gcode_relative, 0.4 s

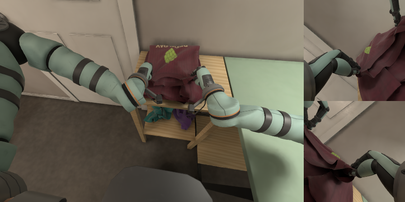R 550 -91 107, 69 19 -70, 67 19 72, 0, tips 11 32 106, 18 41 105, 3 40 106. L 531 88 107, 53 -2 -85, -85 4 -53, 0, tips 11 -34 105, 18 -40 105, 3 -40 107. Base. Camera 181 12 476, 52 11 -85, 15 -99 -3

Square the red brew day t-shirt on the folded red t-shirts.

T1 G91 G1 X-12.4 Y-4.6 Z0.7 A-0.1 B0.5 C0.0 S0.0
